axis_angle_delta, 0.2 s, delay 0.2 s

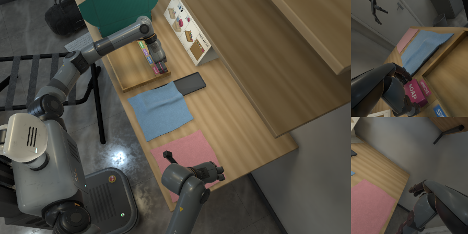R 536 -217 263, 0 0 -100, 100 0 0, 96, tips 17 -13 122, 29 106 123, 6 107 125, -18 107 121. L 607 424 67, 23 1 -97, -7 100 -1, 59, tips 16 -8 123, 27 -84 125, 6 -84 124, -14 -43 56. Base. Camera 352 -384 1207, 17 39 -90, 93 -37 2

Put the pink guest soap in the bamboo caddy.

right position: 0.0 0.0 0.0
left position: 0.1 -0.1 0.0; rotation: -0.10 0.99 -0.05 6.7; gripper: 4.2; thumb: 0.1 -1.2 0.0; index: 0.0 0.6 0.0; middle: 0.0 0.6 0.0; ring: 0.0 0.1 0.0
base: 0.0 0.0 0.0
